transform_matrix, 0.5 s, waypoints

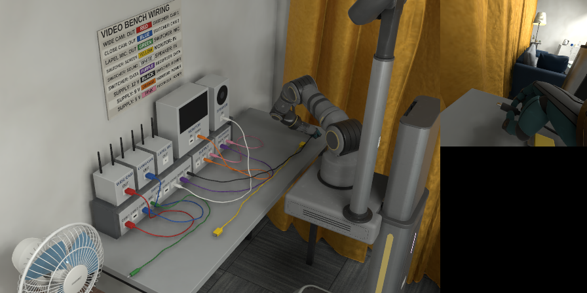R 328 -420 25, -5 -61 -79, -100 8 0, 2, tips 15 27 90, 16 47 92, 6 38 53. Base. Camera -394 1463 1174, 46 -72 -52, -84 -54 0
matrix: -0.061 -0.997 -0.049 0.328 -0.785 0.078 -0.614 -0.420 0.616 0.001 -0.788 0.025; gripper: 0.002; thumb: 0.015 0.027 0.090; index: 0.016 0.047 0.092; middle: 0.006 0.038 0.053
base: 0.000 0.000 0.000

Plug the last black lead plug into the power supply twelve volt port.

matrix: 0.198 -0.967 0.160 0.376 -0.761 -0.255 -0.597 -0.346 0.618 -0.003 -0.786 0.112; gripper: 0.000; thumb: 0.016 0.038 0.086; index: 0.017 0.038 0.086; middle: 0.006 0.037 0.053
